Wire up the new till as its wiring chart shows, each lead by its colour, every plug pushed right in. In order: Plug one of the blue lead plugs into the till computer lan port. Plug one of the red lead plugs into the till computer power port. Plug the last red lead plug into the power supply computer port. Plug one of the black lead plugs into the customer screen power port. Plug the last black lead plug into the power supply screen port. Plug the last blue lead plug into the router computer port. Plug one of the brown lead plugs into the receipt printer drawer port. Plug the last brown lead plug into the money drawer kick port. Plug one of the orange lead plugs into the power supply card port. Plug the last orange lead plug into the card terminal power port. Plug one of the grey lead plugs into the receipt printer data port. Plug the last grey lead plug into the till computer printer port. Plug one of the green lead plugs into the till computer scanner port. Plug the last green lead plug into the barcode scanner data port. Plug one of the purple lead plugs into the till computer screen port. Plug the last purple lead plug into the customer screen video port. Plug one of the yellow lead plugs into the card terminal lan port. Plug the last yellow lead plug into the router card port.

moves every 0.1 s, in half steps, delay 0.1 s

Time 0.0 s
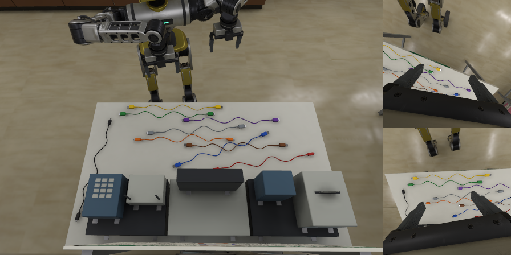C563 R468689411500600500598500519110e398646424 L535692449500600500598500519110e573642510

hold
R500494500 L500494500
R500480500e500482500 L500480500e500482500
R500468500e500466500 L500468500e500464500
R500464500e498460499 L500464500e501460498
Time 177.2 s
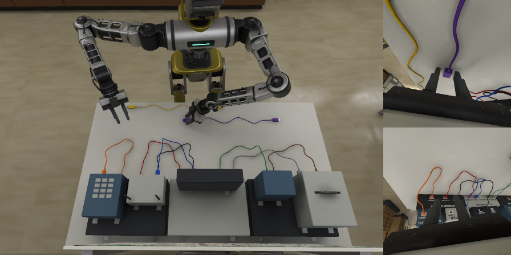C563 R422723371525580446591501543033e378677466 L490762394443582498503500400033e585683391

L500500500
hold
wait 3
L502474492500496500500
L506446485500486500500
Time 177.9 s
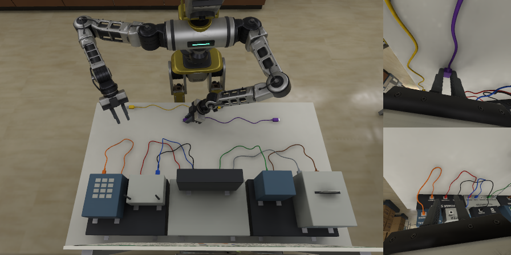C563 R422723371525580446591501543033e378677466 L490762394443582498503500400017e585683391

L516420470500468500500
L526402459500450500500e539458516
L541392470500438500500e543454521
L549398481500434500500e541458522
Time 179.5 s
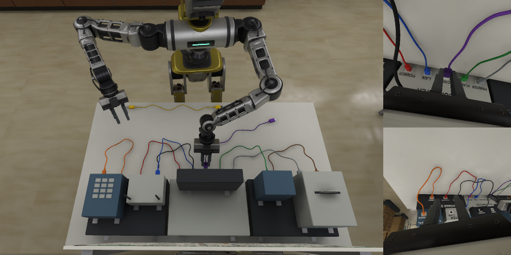C563 R422723371525580446591501542033e378677466 L514752329499582443600500498017e576686389

L500518475
L498506492
hold
hold
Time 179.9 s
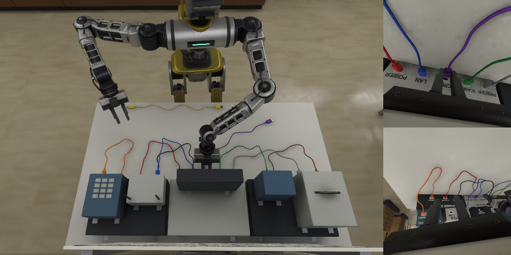C563 R422723371525580446591501543033e378677466 L515757319500582442600500500017e572689389

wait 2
L501500498
L502500492
L503500490501498498500
L503500490
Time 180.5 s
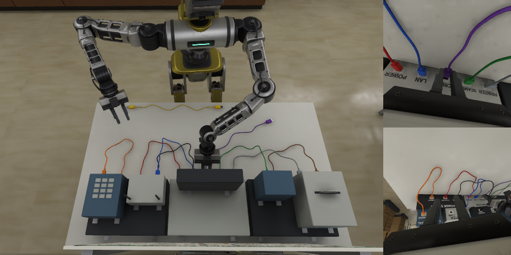C563 R422723371525580446590501543033e378677466 L515757318500582443600500500017e572689389

L501500489
L499500488
L499500488
L499500488497500501500
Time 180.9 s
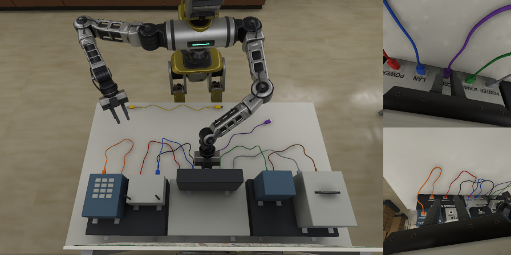C563 R422723371525580446591501543033e378677466 L515757316501582443600499500017e570690388

L500500487
L501500485
L501500480
L501500478
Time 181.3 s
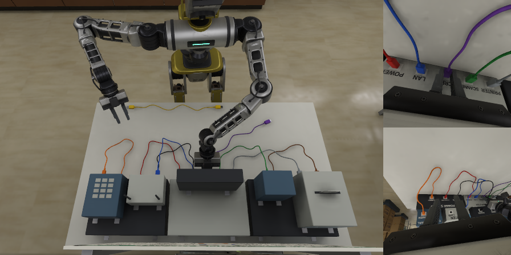C563 R422722371525580446590501543033e378677466 L515757315501582443600500501017e569690388

L501500478
hold
hold
L499500493
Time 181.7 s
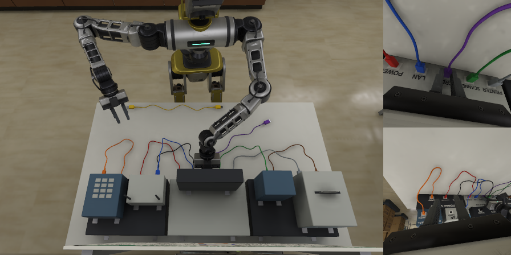C563 R422722371525580446590501543033e378677466 L515757314501582443600500501017e568690388

L499500497496502500516
L501500498
hold
L500502500
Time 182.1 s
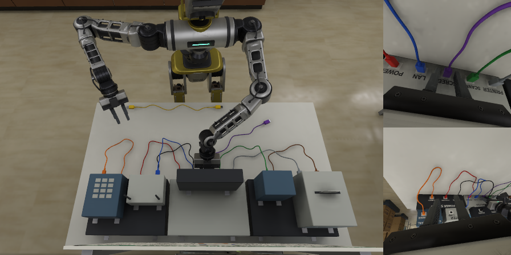C563 R422723371525580446591501543033e378677466 L515757313500581442600499500033e568690388

L500498504
L499486522
L500470543e532474499
L500448564e545456501
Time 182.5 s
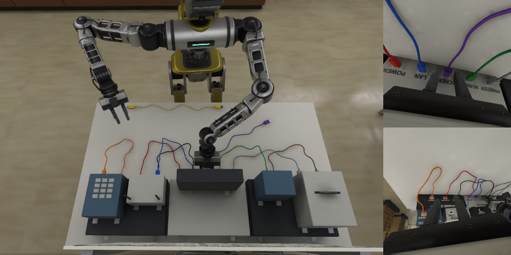C563 R422723371525580446591500543033e378677466 L515755317500581442600500500033e570690388

L502428578e546450504
Re500494500 L501414587e545446506
L501410589e536444508
L499422599e531450510
